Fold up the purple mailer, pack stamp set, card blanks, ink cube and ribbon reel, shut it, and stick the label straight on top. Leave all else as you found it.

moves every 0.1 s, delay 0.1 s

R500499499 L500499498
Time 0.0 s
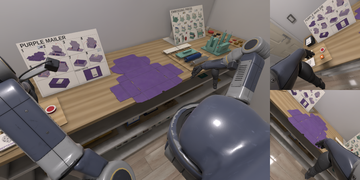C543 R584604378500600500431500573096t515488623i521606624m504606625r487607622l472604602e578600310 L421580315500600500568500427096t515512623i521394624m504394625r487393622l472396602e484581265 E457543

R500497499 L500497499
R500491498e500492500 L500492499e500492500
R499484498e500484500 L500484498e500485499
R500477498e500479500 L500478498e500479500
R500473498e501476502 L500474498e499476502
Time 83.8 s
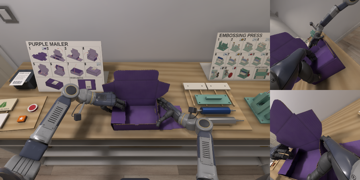C550 R523646340404528501504510599096t517462605i521630607m504631608r487631604l470624584e550631238 L475643341537592511407537497050t514486624i524422625m506421625r490460566l478461560e409617266 E500550

Ri500496502 L502503499498501505500t501492499i500504500
L501501499t501494500i500503500m500503500
Li500504500r500499498l500500499
Lt502495500i500504500m500503500
Lt502494500i500504500m500503500l500499499
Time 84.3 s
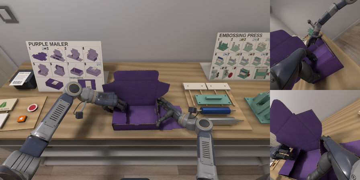C550 R523646340404529501504510599096t517462605i521629607m504631608r487631604l470624584e550631238 L476644340531595508405531497041t514481624i524426625m506425625r490460563l479461557e408615269 E500550

L501501499499500501500i499504500m500503500r500500499
Ri499498502 L502506500496500509500t502493499i499504499
L502511500493501517500t502493499i499504499m500503499
L502512500495501517500i500504499m500503499
L501511500498501513500
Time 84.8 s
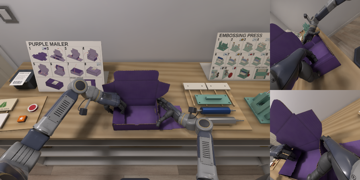C550 R523646340404529501504510599096t517462605i521630607m504631608r487631604l470624584e551631239 L476648340515599501401515496033t515477624i523430624m506429624r490459562l479460557e407612274 E500550

L499509500500500510500t500495499i500503500m500502500
L498506500501500508500t500494499i500503500m500502500
Ri500497502 L498504499t500493499i500503500m500503500l500500499
L497503499500500501500t500492499i500504500m500504500
L495502499t500491498i500505499m500504499r500500499
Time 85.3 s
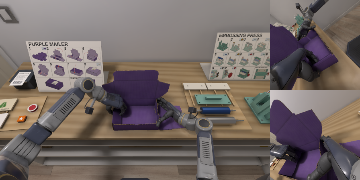C550 R522646340404528501504510599096t517463605i521630607m504631608r487631604l470624584e550631238 L475651340500600501400500497027t516474623i523433624m506432624r490459561l479460556e407609279 E500550

L494502499t500490498i499506499m500505499l500500499
L494501500t500489498i499507499m500505499
L494500500t500488498i499507499m500505499
Rt492502501 L494500500t500487497i499508498m500506498r500501499l501500499
L495500500t500485496i499510498m500507498
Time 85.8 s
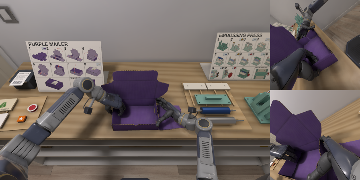C550 R522646340404528501504510599096t517463605i522629607m504631608r487631604l470624584e550631238 L473650340500600500400500497021t516471624i523435625m506434624r490458560l478460555e406609279 E500550

Ri499498501 L495500500t500485496i499511497m500509497
Lt500484495i499512497r500500499l500500499
Lt500483495i499513496m499510497
Lt500482494m499511496l500499499
Lt500481494i498514496m499511496r500500499
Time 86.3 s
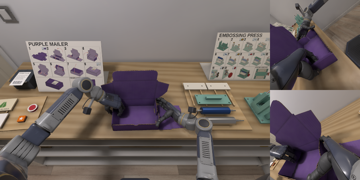C550 R522646340404528501504511599096t517463605i521629607m504631608r487631604l470624584e550631238 L473650340500600500400500497017t516468623i524436625m506436625r490458559l478460553e406609278 E500550

Lt500480493i498514495m500512495l500499499
Ri499499500 Lt500479492i498515495
Lt500478492m499513495
hold
Ri499500501 Lt501476491i497516494m499514494r500500499l500500499
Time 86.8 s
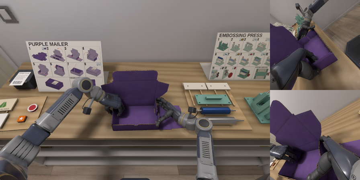C550 R522646340404528501504511599096t517463605i521629607m504631608r487631604l470624584e550631238 L473650340500600500400500497016t515468623i524437625m507437625r490457558l478459552e406609278 E500550

hold
L498499501500500499500
L497497501500500492500e497502494
Rt491501500 L496496501500499486500t500478491r500500499
L497499500501499489500
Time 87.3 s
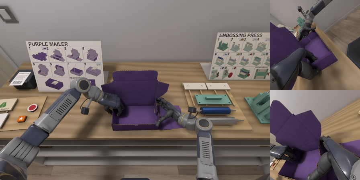C550 R522646340404528501504510599096t517463605i520630607m504631608r487631604l470624584e550631238 L472650340508600500400508497014t515467624i523438625m507438625r490457557l478459552e406609277 E500550

L498503500501500495500
Ri500499500 L498505501500500500500t501478492i498513496m499511495
L499508501500499503500m499510495
L499511501500499505500
Rm501499501 L499513501499500506500t503477491i499511496m499509496
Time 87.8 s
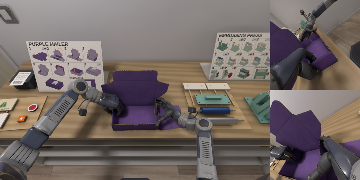C550 R522646340404528501504510599096t517463606i520630607m504631608r487631604l470624584e550631239 L472650341511599501401511497013t515468623i523440625m506440624r490456555l478459551e406611275 E500550

Ri501498501 L500515501499500507500
L500516501499499507500
L500518500498499506500
L500519500498499505500
L500520500498499504500i499506498
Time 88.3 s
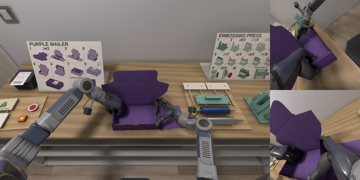C549 R522646340404528501504510599096t517463606i521630606m504631608r487631604l470624584e551631240 L472651341498600502400498497007t516466623i523445623m506444622r490457554l478459551e406609279 E500550

Rm500498501 L500520500497499502500
L500520499m500502499
L499520499
Ri500498502
Rm500497501
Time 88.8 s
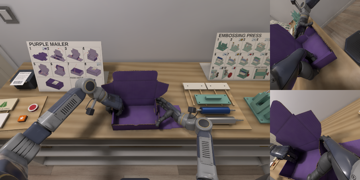C549 R522646340404528501504510599096t517463605i521630606m504631608r487631604l470624584e550631240 L472653342493600503400493497005t516467623i523447623m506447621r490457553l478459551e406608281 E500550

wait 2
Ri501497503 L499519499496499497500t501481493i499501499m500499500
Rm500497501 L499520499496499496500t501484495i500499500m500498501
L498521499496499496500t500486495i500498500m500497501
L498521499496499496500t500486496
Ri500496502 Lt500487496i500498501m500498501r499499504
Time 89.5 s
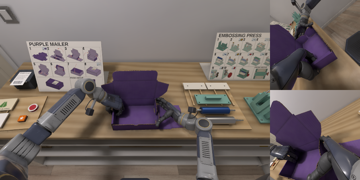C549 R522646340404528501504510599096t517463605i521631607m504631608r487631604l470624584e550631240 L473653342496600504400496498008t516469623i522446622m506445622r490457552l478459551e406609280 E500550

Rm500497501 Lt500487497m500498501l501499500
hold
Lt500487497i500499500
Rm500497501
hold
Lt500487496
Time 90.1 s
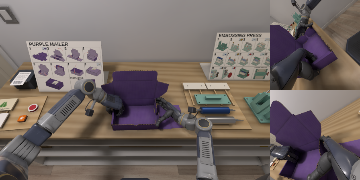C549 R522646340404528501504510599096t517463605i521630607m504630608r487631604l470624584e550631240 L473653342497600504400497497012t516470624i522444623m506442623r490457552l478458551e406609280 E500550

hold
hold
Lt500488497
hold
Rm499497502
hold
Ri500497501
Rt490501500
Rm500497501 Lm500499500
hold
Ri501498502
hold
hold
hold
hold
Ri501498502
hold
hold
hold
Ri500498501
Rm501497501
Rt491502500
hold
hold
hold
Rt491502501
hold
hold
Rm500498501
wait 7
Lt500488497i500499500r500500504
Lt500493498i501496501m500497501r500501505l500501501
Lt499499500i501492502m501494502r500502512l500501504
Lt499502500i501491502m501493502r500502512l502503506
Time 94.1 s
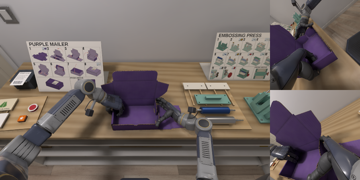C549 R522646340404528501504510599096t517463606i521630607m504630608r487631604l470624584e550631240 L473653342497600504400497497014t516471624i523443623m506441623r490458551l478458551e406609279 E500550

Rt490502500 Lr500502514l501502507
Lt499500500r500501514
L495516499r500501515l500500502
L494510499495499498500r500500516l501500501
Rm499497502 L494505499495499497500t500497500r499500517
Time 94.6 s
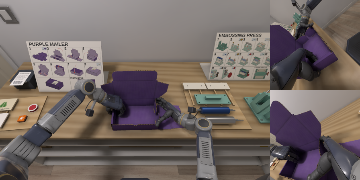C549 R522646340404528501504510599096t517463605i521630607m504630608r487631604l470624584e550631239 L473653342497600504400497497026t515475625i524434625m507434625r490459554l478461559e406610279 E500550

L494502499r499499516
L495500500t500499500r499499514e497497501
Rm500498501 L497497501r499498514
L498492501r500498512
L501486500r500497509
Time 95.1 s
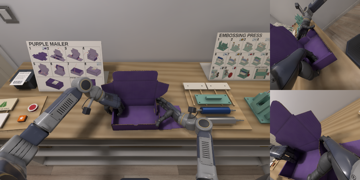C550 R522646340404529501504510599096t517463605i521629607m504630609r487631604l470624584e550631239 L472650341499600501400499497023t515472624i524434625m507434625r490460569l479461559e405608279 E500550

Ri500500501m500499500 L502480500r500499501
Ri500501500 L502476499r500502492
L501476499r500502490
Ri500501499m501500500 L500479500
Ri500500499 L508485499r500501497
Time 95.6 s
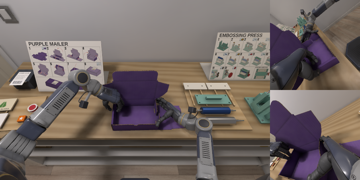C550 R522646340404529501504510599096t517463605i521629608m504629609r487631604l470624584e550631238 L472640340500600500400500497023t515472624i524434625m507434625r490459572l479461559e404605281 E500550

L526492497r500500498e506495512
Rm500501500 L540500496e513497515
L542512497e518503513
L537524499e519507508
L527533500
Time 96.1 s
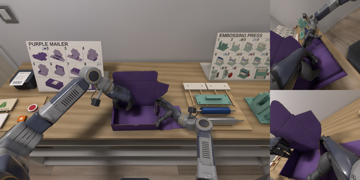C550 R522646340404528501504511599096t517463605i521629607m504630609r487631604l470624584e550631238 L487637339500600499400500497023t515472624i524434625m507434625r490459566l479461559e409603288 E500550

L517536500
Rt490502501 L509534499
L503527499
L500519499
L500514500501500500500
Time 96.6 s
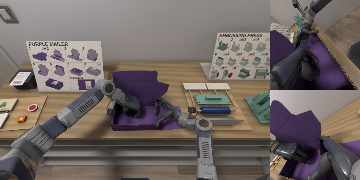C550 R522646340404529501504511599096t517463606i521630607m504630609r487631604l470624584e550631238 L495655339500600499400500497023t515472624i524434625m507434625r490459566l479461559e416609287 E500550

L500510500
L500512499
hold
Rm500499500
Ri500500501
